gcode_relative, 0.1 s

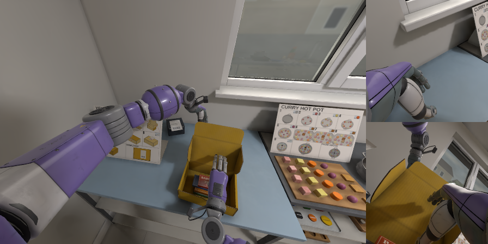R 473 -45 899, 86 -5 -50, 50 -4 86, 96, tips 15 -12 123, 21 106 124, 4 106 125, -13 107 122. L 648 33 996, -21 -30 -93, -97 16 17, 39, tips 15 -20 124, 21 -75 125, 4 -73 125, -12 -75 122. Base. Camera 138 21 1395, 78 19 -60, 24 -97 0

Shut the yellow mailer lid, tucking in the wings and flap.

T2 G91 G1 X-2.1 Y-12.9 Z7.9 A3.6 B1.4 C-0.1 S39.9
